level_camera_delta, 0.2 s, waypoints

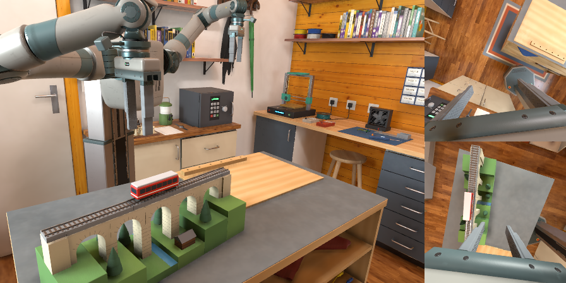R -172 185 708, 2 100 1, -71 1 71, 60. L 123 36 1612, 0 100 0, -35 0 -94, 128. Base. Camera 470, 1 29 96, 100 -4 0

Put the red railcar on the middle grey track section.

done
